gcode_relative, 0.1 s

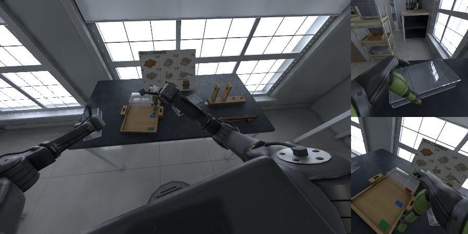R 576 -53 169, 17 35 -92, 98 -12 13, 96, tips 15 -35 107, 21 129 108, 3 129 109, -13 130 106, -30 124 84. L 631 350 44, 57 7 -82, 2 -100 -7, 96, tips 15 16 122, 21 -98 125, 4 -96 126, -12 -96 121, -26 -108 100. Base. Camera 92 -24 661, 56 -20 -81, -34 -94 0

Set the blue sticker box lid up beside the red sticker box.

T2 G91 G1 X0.0 Y0.0 Z0.0 A0.0 B0.0 C0.0 S79.1
T2 M100 (thumb) 0.0 -13.8 1.9
T2 M100 (index) -1.0 7.9 1.0
T2 M100 (middle) 0.0 3.5 -0.1
T2 M100 (ring) 0.0 2.7 0.9
